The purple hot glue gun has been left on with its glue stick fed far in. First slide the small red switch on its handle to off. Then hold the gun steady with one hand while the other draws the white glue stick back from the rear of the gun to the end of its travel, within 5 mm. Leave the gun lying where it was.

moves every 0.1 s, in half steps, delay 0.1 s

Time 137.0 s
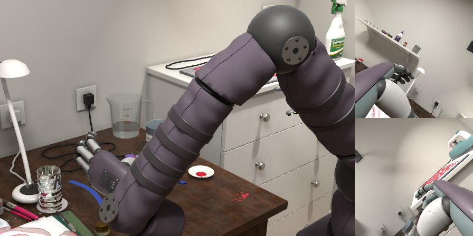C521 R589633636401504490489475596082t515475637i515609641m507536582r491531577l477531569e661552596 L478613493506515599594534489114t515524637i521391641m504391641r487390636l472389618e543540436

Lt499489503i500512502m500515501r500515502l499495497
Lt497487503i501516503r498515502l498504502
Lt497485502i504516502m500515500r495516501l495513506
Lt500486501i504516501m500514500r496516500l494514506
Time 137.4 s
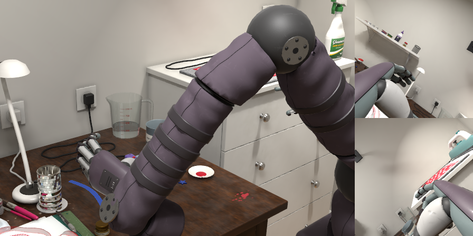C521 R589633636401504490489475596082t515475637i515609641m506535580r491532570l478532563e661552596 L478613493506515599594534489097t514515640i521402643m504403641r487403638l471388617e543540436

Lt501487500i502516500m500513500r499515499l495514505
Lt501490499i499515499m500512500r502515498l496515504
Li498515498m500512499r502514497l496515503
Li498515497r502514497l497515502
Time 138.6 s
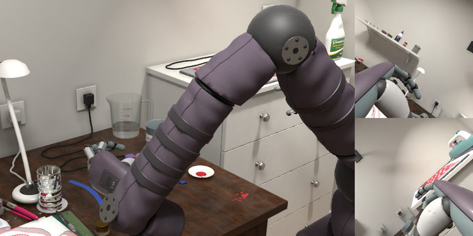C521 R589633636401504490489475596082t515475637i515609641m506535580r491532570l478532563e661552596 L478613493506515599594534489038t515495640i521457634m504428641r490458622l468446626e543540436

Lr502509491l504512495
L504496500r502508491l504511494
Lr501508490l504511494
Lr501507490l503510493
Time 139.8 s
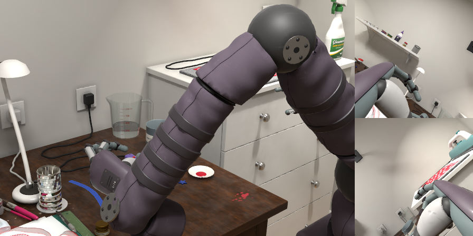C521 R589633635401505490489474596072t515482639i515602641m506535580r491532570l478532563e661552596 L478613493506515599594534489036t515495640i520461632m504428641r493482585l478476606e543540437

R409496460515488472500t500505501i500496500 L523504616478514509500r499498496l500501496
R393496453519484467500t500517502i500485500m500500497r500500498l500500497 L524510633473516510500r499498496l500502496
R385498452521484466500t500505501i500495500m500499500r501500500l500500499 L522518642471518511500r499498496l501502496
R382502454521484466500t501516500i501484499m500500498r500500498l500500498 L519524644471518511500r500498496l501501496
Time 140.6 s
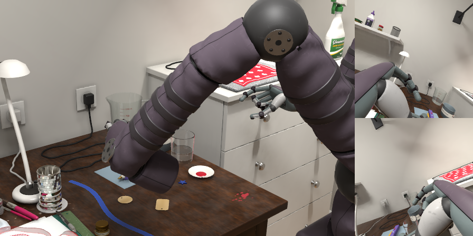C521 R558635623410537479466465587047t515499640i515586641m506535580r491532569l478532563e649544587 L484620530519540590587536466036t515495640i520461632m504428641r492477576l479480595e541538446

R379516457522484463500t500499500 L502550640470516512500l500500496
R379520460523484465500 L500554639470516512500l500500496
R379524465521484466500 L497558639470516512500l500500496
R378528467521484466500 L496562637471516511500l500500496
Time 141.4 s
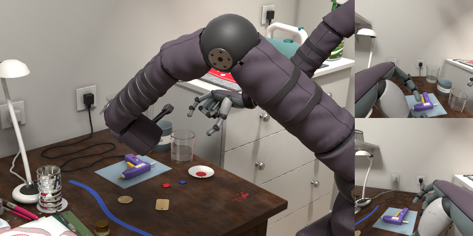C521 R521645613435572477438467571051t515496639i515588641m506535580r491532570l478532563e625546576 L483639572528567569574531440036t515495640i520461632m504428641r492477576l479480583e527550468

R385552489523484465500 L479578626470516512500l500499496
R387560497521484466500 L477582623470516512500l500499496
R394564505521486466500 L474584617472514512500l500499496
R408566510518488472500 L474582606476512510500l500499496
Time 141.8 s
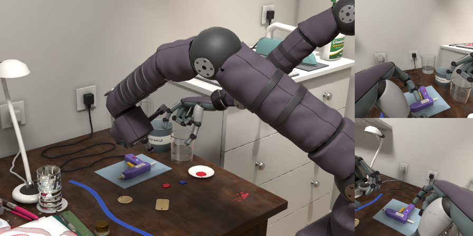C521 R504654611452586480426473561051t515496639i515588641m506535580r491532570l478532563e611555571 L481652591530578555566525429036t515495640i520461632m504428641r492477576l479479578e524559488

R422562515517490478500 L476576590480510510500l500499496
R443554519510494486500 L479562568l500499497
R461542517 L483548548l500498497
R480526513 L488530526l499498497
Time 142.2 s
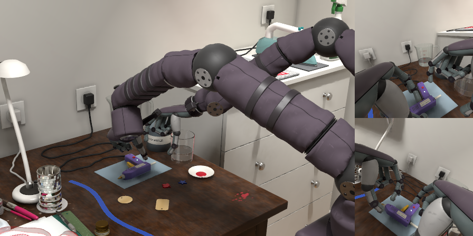C521 R491664614466593485419479554051t515496639i515588641m506535580r491532570l478532563e600569571 L476665605529585544560519422036t515495640i520461632m504428641r492477576l479477573e526572507

hold
hold
hold
hold
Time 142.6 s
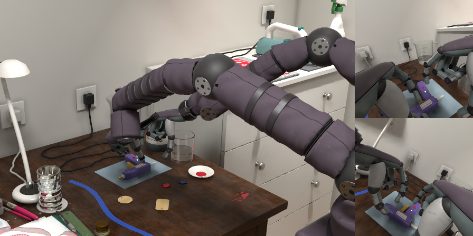C521 R488668615467593486418480554051t515496639i515588641m506535580r491532570l478532563e598574572 L475669609529586543560519422036t515495640i520461632m504428641r492477576l478475570e526577511

hold
hold
R502496499
R503494498
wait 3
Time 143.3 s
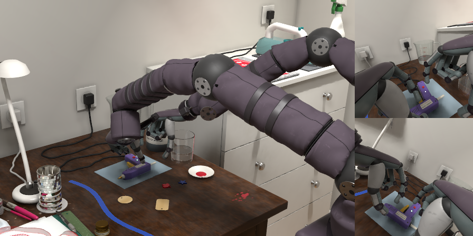C521 R488667615467593486418479554051t515496639i515588641m506535580r491532570l478532563e598574572 L475669609528586543560519422036t515495640i520461632m504428641r492477576l478475570e526577511

hold
L499504503
L496510505
L493524507
L488534507
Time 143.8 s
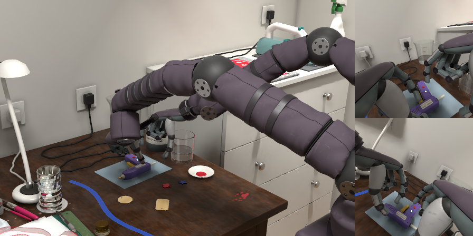C521 R488667615467593486418479554051t515496639i515588641m506535580r491532570l478532563e598574572 L474670609528586543560519422036t515495640i520461632m504428641r492477576l478475570e526578512

L490544506
L492546505
L495544503
L498540501500498500500
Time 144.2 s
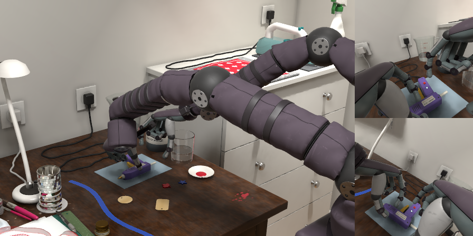C521 R488667615467593486418479554051t515496639i515588641m506535580r491532570l478532563e598574572 L472677610529586543560519422036t515495640i520461632m504428641r492477576l478475570e525585513

L501532502
L503524501
L502514499
hold
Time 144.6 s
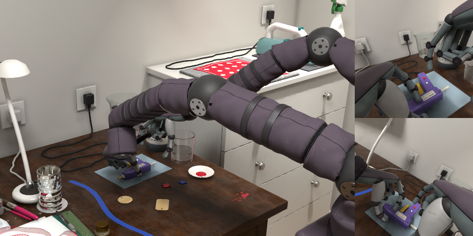C521 R488667615467593486418479554051t515496639i515588641m506535580r491532570l478532563e598574572 L472682611528586543560519423036t515495640i520461632m504428641r492477576l478475570e524590514

Li500499501
Li500498502
Li500497503
Li501496504
L503506498t500490500i501495504m500509500
Lt500487500m499509501
Li501494504m499509500
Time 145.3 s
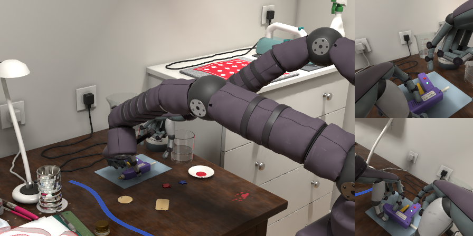C521 R488667615467593486418479554051t515496639i515588641m506535580r491532570l478532563e598574572 L472682611528586543560519423032t515493640i520461632m504431641r492477576l478475570e524590514

Lm500510499
Lt500496499i500493503m501511497
Lt501495499m501511497
Lt501494499i499495502m501511496
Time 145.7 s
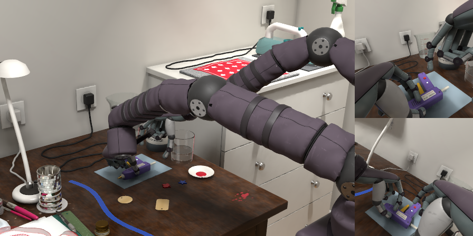C521 R488667615467593486418479554051t515496639i515588641m506535580r491532570l478532563e598574572 L472682611528586543560519423016t515483640i520460633m504444640r492477576l478475570e524590514

L503506498t501494499m500511496
Lt501493499i500498502
Lt500493500i501500503
hold
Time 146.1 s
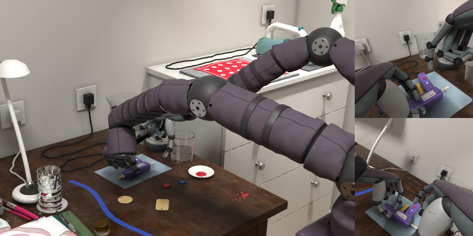C521 R488667615467593486418479554051t515496639i515588641m506535580r491532570l478532563e598574572 L472682611528586543560519423015t515483639i519459632m503447640r492477576l478475570e524590514

hold
hold
Lt499496499i500500498
Li500499498
Li500498498
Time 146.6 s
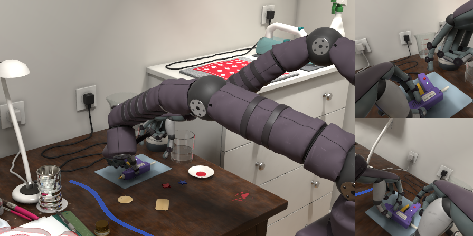C521 R488667615467593486418479554051t515496639i515588641m506535580r491532570l478532563e598574572 L472681611528586543560519423015t515484640i520461633m503447640r492477576l478475570e524590514

R499500498 L504502495t498494499i500499499
R496502498 L504500495t498493499i500500501
R491508496 L499500491t497492500i500501501
R488510496 L493500485
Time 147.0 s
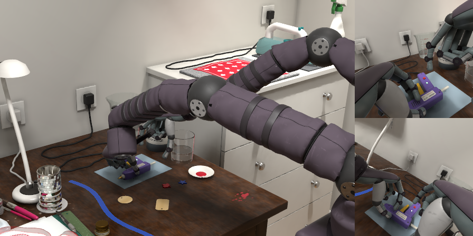C521 R488668615467593486418479554051t515496639i515588641m506535580r491532570l478532563e598574572 L472682611528586543560519423016t515484640i520459631m503447640r492477576l478475570e524590514

R484512493 L485500479
R484514493 L475500471
R481514493 L468500468
R482512494 L467500466
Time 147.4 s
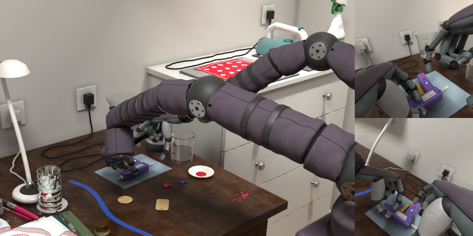C521 R486670615467593486418479554051t515496639i515588641m506535580r491532570l478532563e596577571 L470682609528586543560519423015t515484641i520460632m503447640r492477576l478475570e523590513

R482514494 L472500470
R483512496 L478502476
R482514494 L486504485
R482514494 L494508490
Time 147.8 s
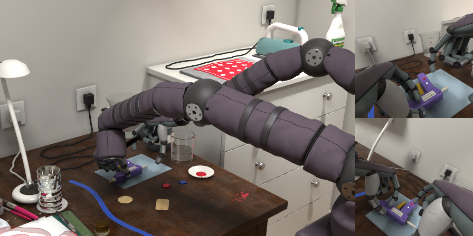C521 R482672614467593486418479554051t515496639i515588641m506535580r491532570l478532563e594581571 L465682605528586543560519423015t515484641i520460632m503447640r492477576l478475570e522591511

R482514494 L497514495
R482514494 L498520497
R484512493 L499526498t500497499i500501501
R485512495 L501532497t499496498
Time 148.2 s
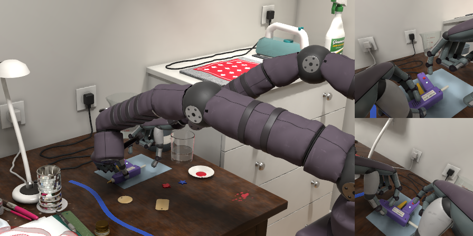C521 R479674613467593486418479554051t515496639i515588641m506535580r491532570l478532563e593585570 L464682604529585543560519423015t515484641i520461632m503448640r492477576l478475570e521593511

R489510497 L502538496t498494498
R492506498 L502542496t497491498i500499503
R494504499 L504544495t496487499i500497504
Lt496483499
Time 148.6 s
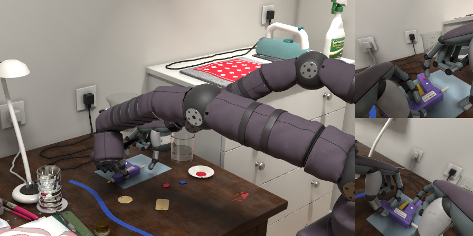C521 R477676612467593486418479554051t515496639i515588641m506535580r491532570l478532563e591589570 L464682605528585544560520423015t516487639i520464630m504451638r492477576l478475570e521594511

L505542492
R500500500500498500500
hold
hold
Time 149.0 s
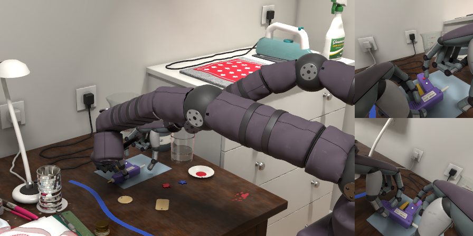C521 R477676612467593486418479554051t515496639i515588641m506535580r491532570l478532563e591590570 L464682605529585544561520423015t515487640i519463630m503450638r492477576l478475570e521595512

hold
hold
R500498500 Lt499484499i501496504m501513492
Lt498477498i501495505
Lt496477498i501494505
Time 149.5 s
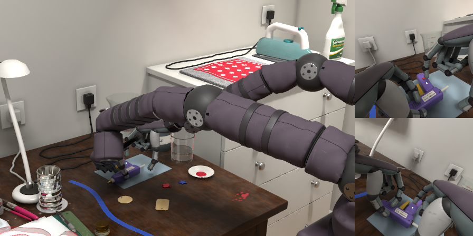C521 R477676612467593486418479553051t515496639i515588641m506535580r491532570l478532563e592590571 L464682605529585544561519423014t516486640i520463630m503451638r492477576l478475570e522595512

Lt494477497i500493505
Lt493477496
Lt491477496
Lt490477496i500496505
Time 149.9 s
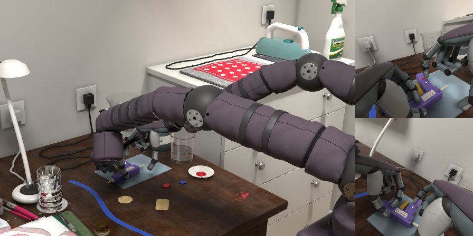C521 R477676612467593486418479553051t515496639i515588641m506535580r491532570l478532563e592590571 L464682605529585544560519423014t516485641i519462629m502450638r492477576l478475570e521595512

hold
hold
hold
hold
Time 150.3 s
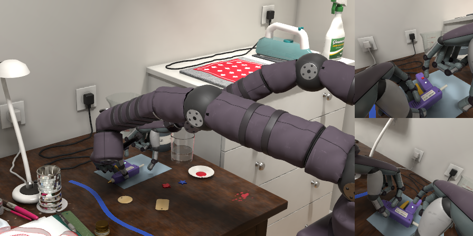C521 R477676612467593486418479553051t515496639i515588641m506535580r491532570l478532563e592590571 L464682605529585544561519423014t515485642i519462629m502450638r492477576l478475570e522595512

R497506502500498500500
R494514506500494500500
R494526509500490500500
R496530512500488500500
R497526511500490500500
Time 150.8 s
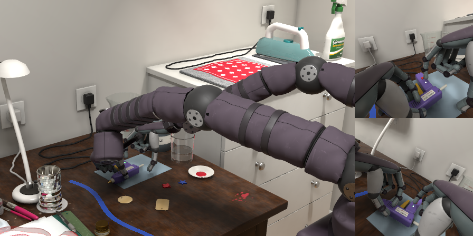C521 R476678613468594485417479551051t515496639i515588641m506535580r491532570l478532563e592594573 L464682605529585544561519423014t515485642i519462630m502450638r492477576l478475570e522595512

R499522510500492500500
R498512508
R497508507
R495502508
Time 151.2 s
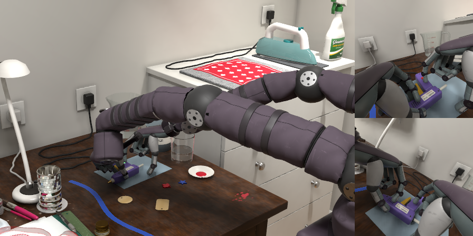C521 R476682614469594484414480547051t515496639i515588641m506535580r491532570l478532563e594601577 L464682605528585544561519423014t515485642i519462630m502450638r492477576l478475570e521595512

R493500507e505526508
R493500507e504528510
R492500510e504532507
R492500510e501532497
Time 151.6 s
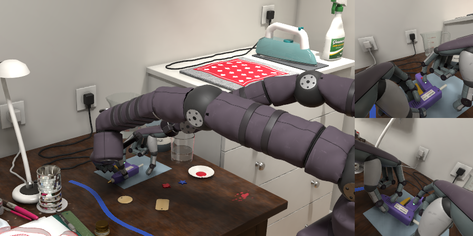C521 R475682615469594484414480547051t515496639i515588641m506535580r491532570l478532563e595604578 L463682605528585544561520423014t515485642i519462630m502450638r492477576l478475570e521595512

R492500510e497532495
R493500511e495528489
R494500509
R497500507
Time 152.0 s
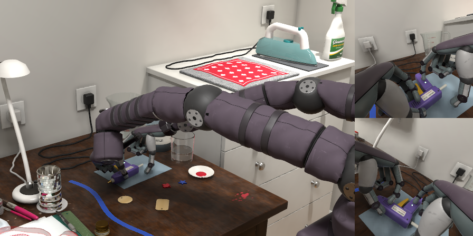C521 R473682617469594484414480547051t515496639i515588641m506535580r491532570l478532563e594609578 L463682605528585544561520423014t515485642i519462630m502450638r492477576l478475570e521595512

hold
hold
Ri500502500
hold
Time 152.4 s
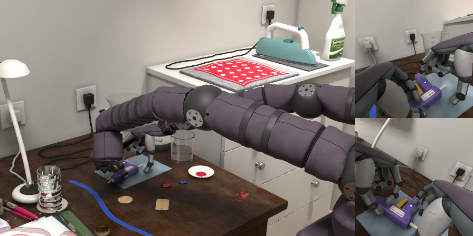C521 R473682618469594484414479547050t515496639i515587641m506535580r491532570l478532563e594611577 L463682605528585544561520423014t515485642i519461630m502450638r492477576l478475570e521595512

Ri500503500 L507542493
Ri499503500
hold
R499500498
R497500499501500502500
R496502500502500503500
hold
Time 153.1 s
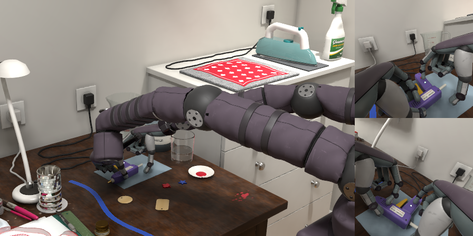C521 R473682618469594484414479547051t515496639i515588641m506535580r491532570l478532563e594612577 L463682605528585544561520423014t515485642i519461630m502450638r492477576l478475570e521595512

R497502502500498504500i501500500
R497502502500498504500
R497502502i500499500
R498500501501500502500
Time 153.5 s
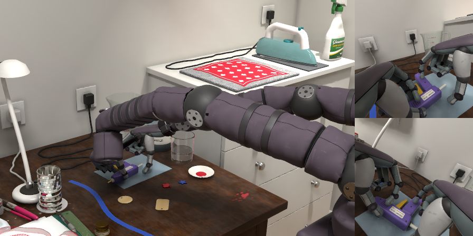C521 R472682618466593484414477546051t515496639i515588641m506535580r491532570l478532563e594613576 L463682605528585544561520423014t515485642i519461630m502450638r492477576l478475570e521595512

hold
R500500500
hold
Ri500502500
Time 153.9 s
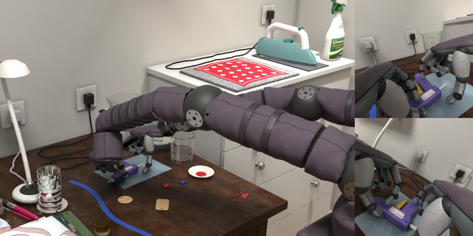C521 R472683618466593485414476546050t515496639i515587641m506535580r491532570l478532563e593614576 L463682605528585544561520423014t515484642i519461630m502450638r492477576l478475570e521595512

hold
R500496496503500501500t500506497i500488484
R503488493503502501500t500511489
R507482493504504500500t500512484i500488486
R512482497504506500500t499509487i500489496
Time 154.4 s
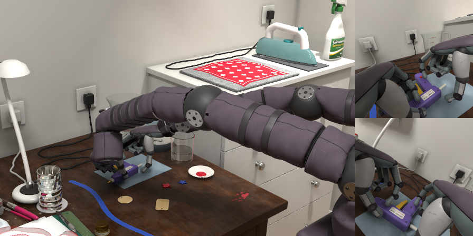C521 R471682618465593485415475546037t515503635i515575627m506535580r491532570l478532563e593612576 L463682605528585544561520423014t515484642i519461630m502450638r492477576l478475570e521595512

R516484499504506500500t500512493i501489499
R517484501504506500500t500511498i501489500
R521488503504508500500t501512499i501495500
R521494508503508498500t500499500i500498499l500500499
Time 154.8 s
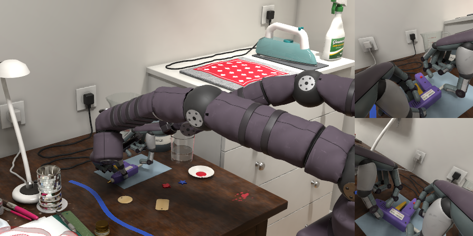C521 R473679617465593489416474547016t515518622i516562623m506535580r491532570l478532563e593602576 L463682605528585544561520423014t515484642i519461630m502450638r492477576l478475570e521595512

R520504509505508497500t500503499i501492496m500500497r500500497l500500497
R516510511506506499500t500498500i500498500m501500500r500499500l500499500
R511516507506506499500t501503500m500500501r500500501
R507520507506506499500t500502499i500499500r500500501l500500501
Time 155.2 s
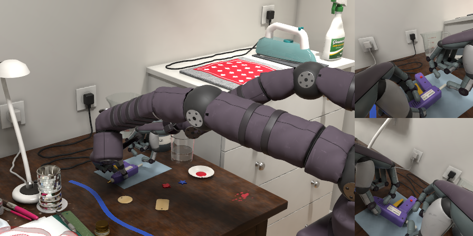C521 R476679618466594492418474550008t515522621i517556621m507535578r491532569l478532561e591596572 L463682605528585544561520423014t515484642i519461630m502450638r492477576l478475570e521595512

R503522505504506500500t501510497i502491495m500500497r500501497l500501498
R500522504504506500500t500502500i500498499m500501500r500500499l500501500
R500522504506506499500i499504502m500500501r500500501l500500501
R499522503506506499500
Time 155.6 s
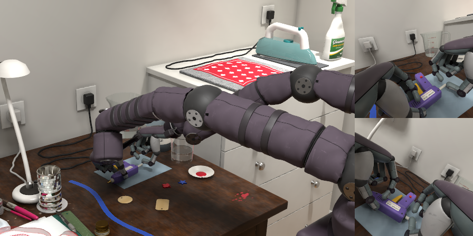C521 R477683620466594496419473552000t516528620i517552620m507535578r491532568l478532561e589598567 L463682605528585544561520423014t515484642i519461630m502450638r492477576l478475570e521595512

R497522502506506499500
R497520502506506501500
R496518500504506500500
R498514501
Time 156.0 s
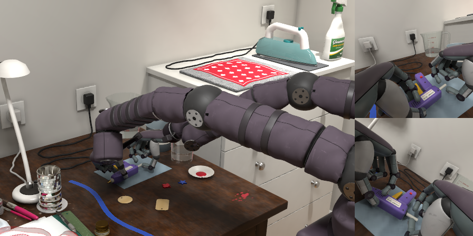C521 R476686620466594499420472554006t516526621i516558623m507535579r491532570l478532563e586601563 L463682605528585544561520423014t515484642i519461630m502450638r492477576l478475570e521595512

R497510499503504501500
R500506500503502501500
R500504500
hold
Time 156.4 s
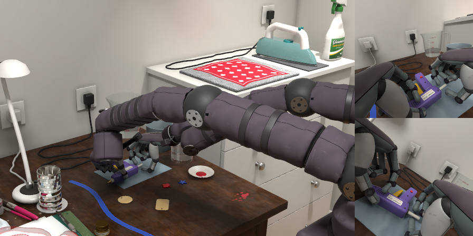C521 R476688620466594501422471555006t516526621i516558623m507535579r491532570l478532563e585604560 L463682605528585544561520423014t515484642i519461630m502450638r492477576l478475570e521595512

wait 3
R501500502
hold
R501502502
hold
hold
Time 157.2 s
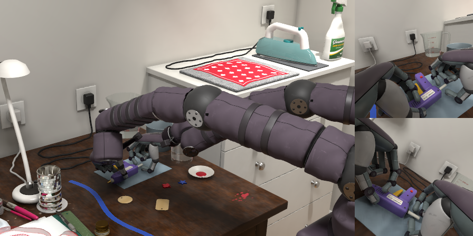C521 R476688621466594502422470555006t516526621i516558623m507535579r491532570l478532563e584605560 L463682605528585544561520423014t515484642i519461630m502450638r492477576l478475570e521595512

hold
Rt501505500i501495500
hold
Ri501495500
Ri500495500
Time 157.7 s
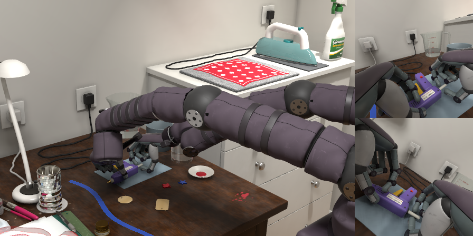C521 R476689621466594502422470555000t517529621i517555623m507535579r491532570l478532563e584605560 L463682605528585544561520423014t515484642i519461630m502450638r492477576l478475570e521595512

Rt500501500i500495500
Rt500502500i500500499
Rt500503500i500501499
Rt501503500
Rt501503500
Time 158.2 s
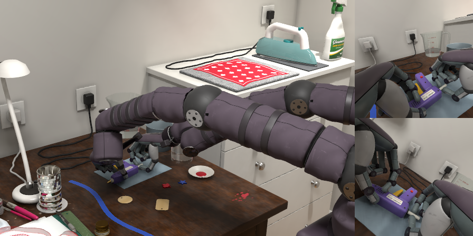C521 R476689621466594502422471555000t517533621i517553623m507535579r491532570l478532563e585605560 L463682605528585544561520423014t515484642i519461630m502450638r492477576l478475570e521595512

Rt500502499i501496498
Rt500509496i502489494m500500497r500500497l500500497
Rt501515492i503483489m500500496r500500496
Rt502517491i504483489m500500496l500500497
Rt502517492i503483489m500500496r500501496l500501497
